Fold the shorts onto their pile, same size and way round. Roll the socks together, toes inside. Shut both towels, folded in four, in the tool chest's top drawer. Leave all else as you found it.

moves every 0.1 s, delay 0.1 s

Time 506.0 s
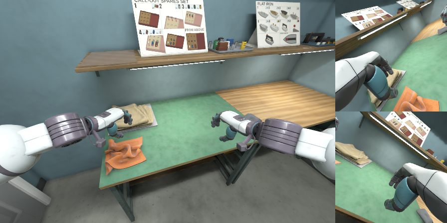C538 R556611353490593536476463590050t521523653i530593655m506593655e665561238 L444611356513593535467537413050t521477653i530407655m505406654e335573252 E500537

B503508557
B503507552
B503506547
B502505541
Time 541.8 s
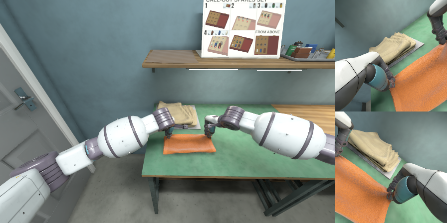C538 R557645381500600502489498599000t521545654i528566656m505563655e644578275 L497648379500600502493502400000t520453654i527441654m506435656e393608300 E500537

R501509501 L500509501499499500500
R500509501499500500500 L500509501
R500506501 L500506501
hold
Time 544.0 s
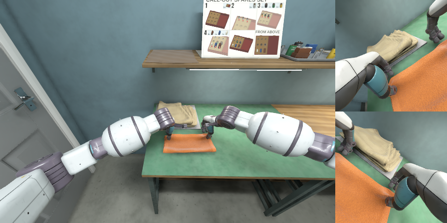C538 R557649386499600500489500599036t521530653i530586654m506586654e641580278 L498652384500600500494500400036t521470653i530414654m506414655e396609300 E500537

R500491501 L500491501e499494504
R500490500t500498500e501492502 L500489500t500502500
R500490500i500501500 L500490499
R500489500 L500490499
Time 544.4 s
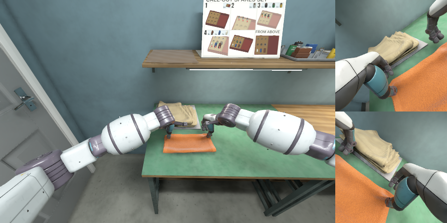C538 R557646386500600500489500599039t521529653i530588654m506588654e641578279 L497649384500600500494500400039t521472653i530412654m506412655e396607301 E500537

R501490499500499500500t500498500i500502500m500502500 L501490499499501500500t500502500i500499500m500498500
R505488497500494500500t500497500i500503500m500503500 L504488499500506500500t500503500i500497500m500497500
R509486494500489500500 L506486497500511500500
R510484492500487500500 L507484496500514500500
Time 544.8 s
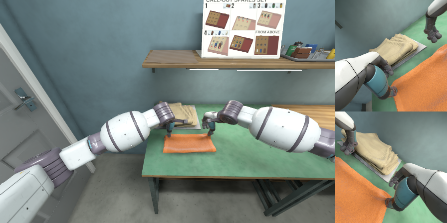C538 R558642386500600500485500599042t521527653i530590654m506590654e643576278 L498644384500600500490500400043t521473653i530411655m506410655e395605302 E500537

R511485491500486500500 L507484496500514500500
R511486491499486500500 L506485495500514500500
R512486492499486500500t500498500i500502500m500502500 L507486496500514499500t500502500i500499500m500499500e493488504
R511489491500485501500t500496500i500503500m500503500 L510489497500514499500t500504500i500497500m500497500
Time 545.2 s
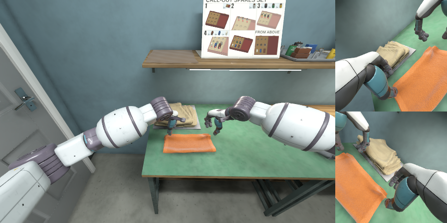C538 R562635382500600500465500594045t521525653i530591654m506591654e648571272 L501638382499600500470500405046t521475653i530409655m506409655e393601304 E500537

R511493489500484501500m500503500 L512493497499515500500
R512495488499484500500 L514494498499515500500
R512495489499483500500 L514494498500515499500
R512495489499483500500e507492490 L513495498500515499500
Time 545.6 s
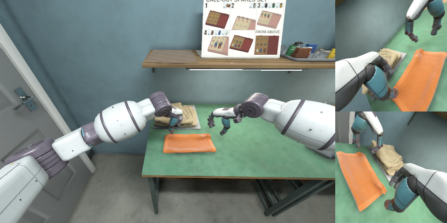C538 R567631377500600500444500583052t521522653i530594654m506594655e652567267 L506633381499600500449500414052t521478653i530406655m506406655e392597306 E500537

R510494489500485501500e505492493 L511495498500514500500
R506496494500491501500 L507496499500509500500
hold
R500501500499499500500
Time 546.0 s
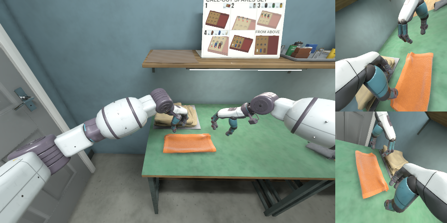C538 R571629373500600501428499569052t521522653i530594654m506594655e654564263 L511631380500600500434500425052t521478653i530406655m506406655e394595308 E500537

hold
hold
R500501496500495500500 L508501501500505500500
R500503491500490500500 L517502502500510500500
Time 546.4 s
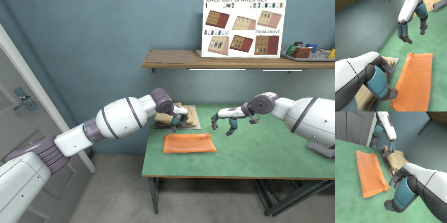C538 R571629373500600500427500569052t521522653i530594654m506594655e654564263 L511631380500600500434500425052t521478653i530406655m506406655e394595308 E500537

R501505490500488500500 L521502503500512500500
R501505491500488500500 L520502503500512500500
R500504491499488500500 L519501504500512500500
R499504491499488500500 L519501503500513500500e516494509
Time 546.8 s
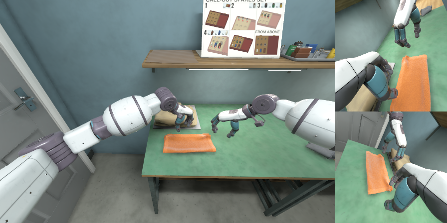C538 R571631369500600500417500556052t521522653i530594654m506594655e654565263 L519633381500600500422500437052t521478653i530406655m506406655e400594311 E500537

R498504492500488499500 L520502504500513500500e518494509
R496505493500488499500 L522504504500512500500e521497509
R496505494499488499500 L524505504499512500500e524498509
R496505494499488499500 L524505504499512500500
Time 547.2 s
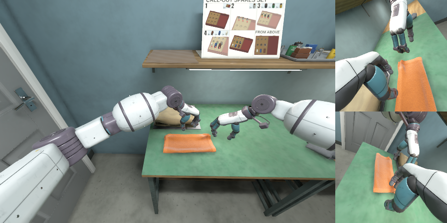C538 R570632366501600500408501539052t521522653i530594654m506594655e654567264 L528634383499600500412499453052t521478653i530406655m506406655e408592315 E500537

R496504494499488500500 L523504504500512500500
R495506494499488499500 L523505503500512501500
R494507496500488498500 L527506503500512502500
R492508498500487498500 L531509503500513502500
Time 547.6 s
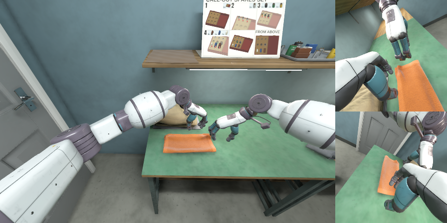C538 R568635363502600500402502522052t521522653i530594654m506594655e652568267 L538636384498600499404498471052t521478653i530406655m506406655e420591318 E500537

R491509499499487498500 L532510503500514502500
R491509500499488499500e490503515 L531510503500513502500
R492509501499492503500 L526511500500509501500
R495510502500496507500 L521512498500505499500
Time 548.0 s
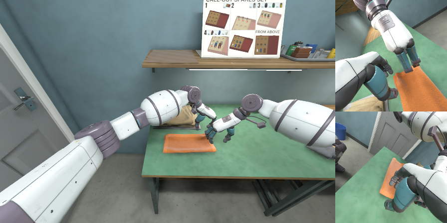C538 R565638362504600500400504503052t521522653i530594654m506594655e648571272 L551640386495600499401495491052t521478653i530406655m506406655e438590321 E500537

R495511501500498510500 L518513497501503498500
R495510502500499510500 L516512498501503499500e514503499
R497507501500499506500 L510508499e508500500
Le502499500
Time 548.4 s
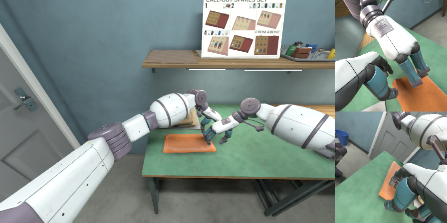C538 R562643363491600500400491498052t521522653i530594654m506594655e647575272 L560645385496600500400496497052t521478653i530406655m506406655e447591321 E500537

hold
L499499499500500499500
hold
hold
